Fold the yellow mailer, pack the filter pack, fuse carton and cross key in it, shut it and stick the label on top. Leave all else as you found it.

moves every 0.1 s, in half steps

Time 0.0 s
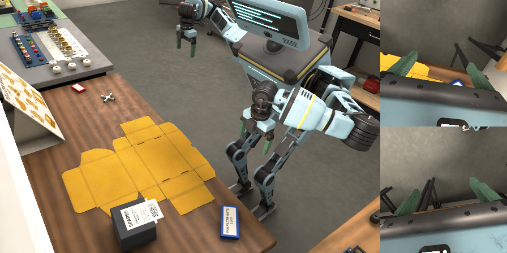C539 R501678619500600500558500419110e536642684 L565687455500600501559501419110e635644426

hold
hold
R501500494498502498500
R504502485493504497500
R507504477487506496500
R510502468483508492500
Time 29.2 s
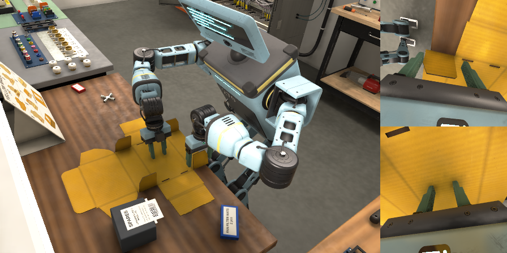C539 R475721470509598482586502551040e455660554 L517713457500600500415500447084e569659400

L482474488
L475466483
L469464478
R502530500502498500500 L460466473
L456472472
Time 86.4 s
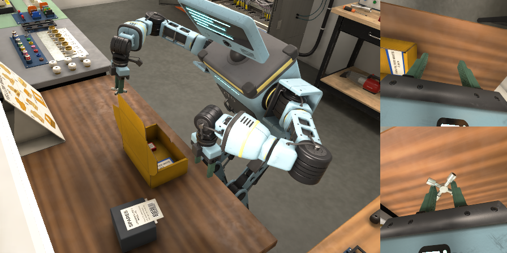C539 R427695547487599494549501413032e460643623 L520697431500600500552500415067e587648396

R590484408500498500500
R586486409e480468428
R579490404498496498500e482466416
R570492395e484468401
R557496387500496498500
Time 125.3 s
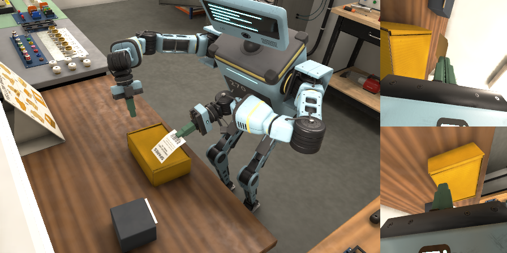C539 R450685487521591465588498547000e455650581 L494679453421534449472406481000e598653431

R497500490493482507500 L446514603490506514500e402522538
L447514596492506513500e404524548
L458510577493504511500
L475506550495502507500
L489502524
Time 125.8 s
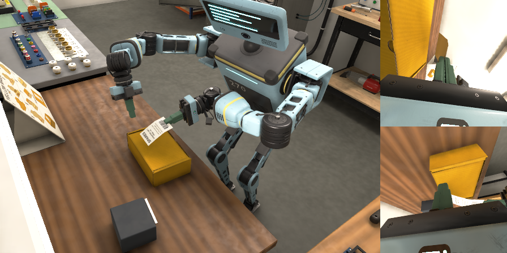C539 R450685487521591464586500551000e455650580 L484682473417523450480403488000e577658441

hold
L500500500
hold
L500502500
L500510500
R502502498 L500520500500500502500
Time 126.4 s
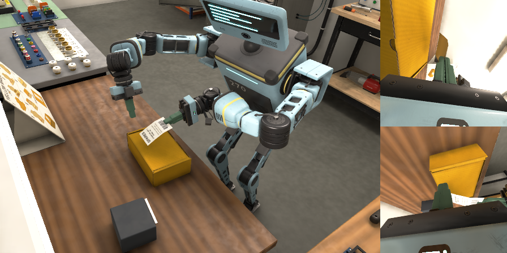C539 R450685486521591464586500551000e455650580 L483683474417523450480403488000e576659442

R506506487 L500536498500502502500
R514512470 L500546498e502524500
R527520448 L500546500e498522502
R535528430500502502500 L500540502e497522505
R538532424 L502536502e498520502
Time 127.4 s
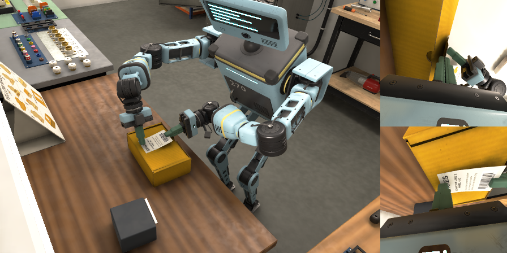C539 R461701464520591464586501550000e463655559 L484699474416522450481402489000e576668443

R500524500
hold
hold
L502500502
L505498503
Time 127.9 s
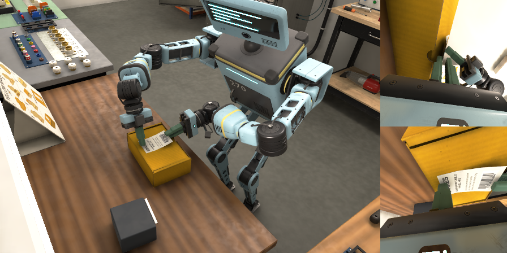C539 R461701464520591463586501550000e463656560 L485699474416522450481402489008e576668443

L509498505
L520494509
L530494514502500498497
L545504516503500493500
L550522513507500489500e515502490
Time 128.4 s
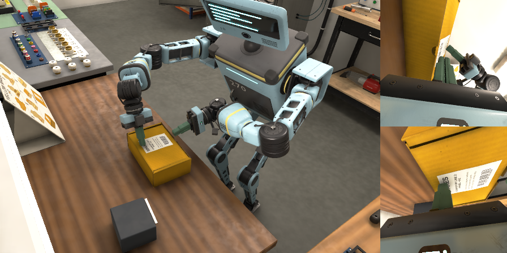C539 R461701464520591463586501550000e463656560 L493699478417526451478403487000e578669441

L524544501510500482500e509504495
R500514500 L492558487511500480500
R509516505 L484542488508500487500
R518516512 L493516495
R535516521
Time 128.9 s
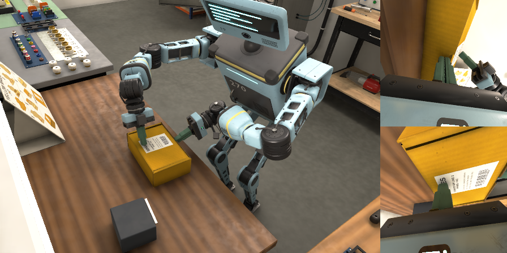C539 R462701465519591463587503550000e462657561 L494707477420537453468407481001e579671441

R548516527
R557516532e486498528
R557516532e488496528
R559516532e490502526
R559516534e491502521
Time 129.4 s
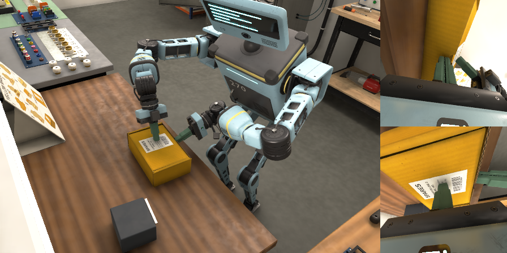C539 R475702473518591462587504549000e458655569 L494708477420537453468407481000e579671441

R561516534e493500519
R557510528
R524490501
R485468468
R449466441
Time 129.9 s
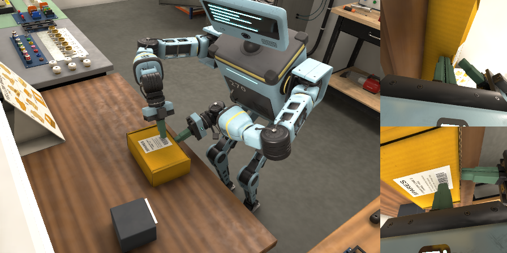C539 R479698471520591464586501550000e458653569 L493708477420537453468407481000e579671441

R436486430
R434502431e536502428
R443510439
R465526465
R488540490
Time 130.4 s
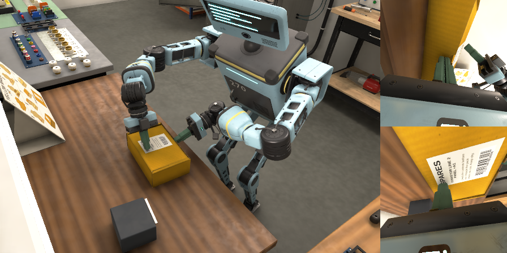C539 R465701458520591464586501550000e467655553 L493708476420537453468407481000e579671441

R514528510
R536518523
R551518529
R557518532e482498531
R559518534e485494524
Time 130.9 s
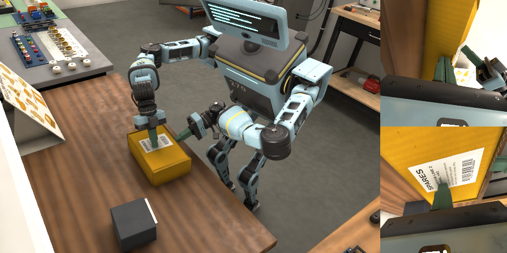C539 R474702463518591462587503550000e463656560 L494708477420538453468407481000e579671441

R561518534
R559518532
R557518532
R548516526
R537516519
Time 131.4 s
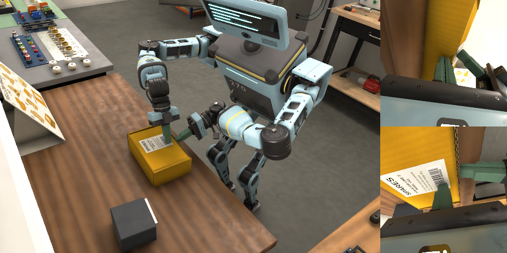C539 R486702470518591462587503550000e460654565 L494708477420538453468407481000e579671441

R522516511
hold
hold
R508490503 L502488502500500500509
R505464507504500497514 L510474503502500498527
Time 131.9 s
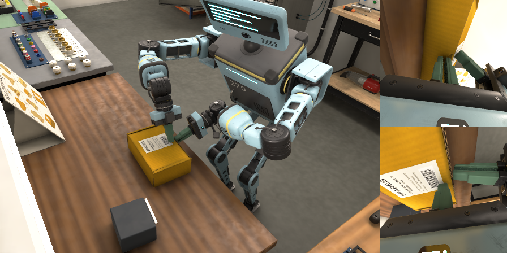C539 R488701471520591464587501550000e460654566 L494706477420538453468407480013e579670441

R490434528504500501500e495462519 L528456498503500493500
R476424556507500505537e489450540 L543442492503500493528e529458478
R461430582511500507500e482456561 L551440477505500491500e548452471
R451442598513500506536e480464576 L552442464505500491526e562450467
R446452607513500506500e483472581 L553446458505500491500
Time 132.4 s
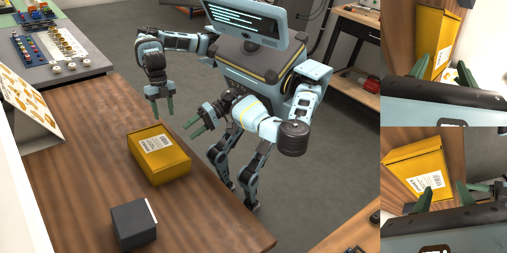C539 R479683490515594471587501550060e457644578 L506691472423545455461411477067e590660434

R450454604513500506522e489474576 L551448460505500491513
R461462584511498507500 L538458468503500493500
R472476559509498505500 L525474480501500496500
R484488531 L511490490502498498500
L501498496
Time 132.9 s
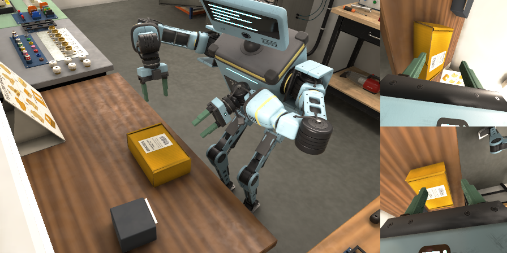C539 R471675506512597478586501550075e455640593 L514683466425550456457413474075e603652430

hold
L500500500
hold
hold
hold
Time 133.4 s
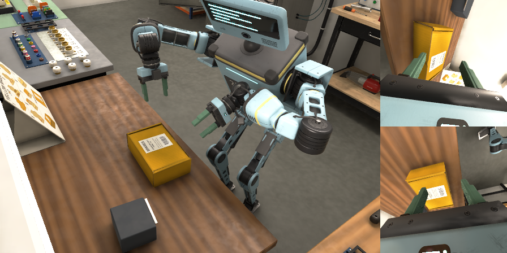C539 R471675506512597478586501550075e455640593 L514683466425550456457413474075e602652430

hold
hold
hold
hold
hold
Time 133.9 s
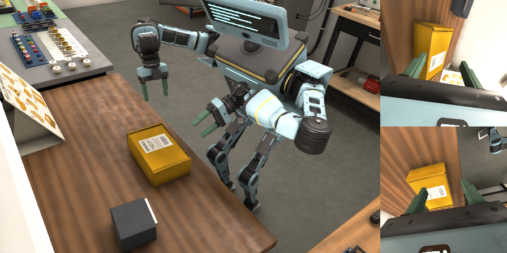C539 R471675506512597478586501550075e455640593 L514683466425550456457413474075e602652430

done
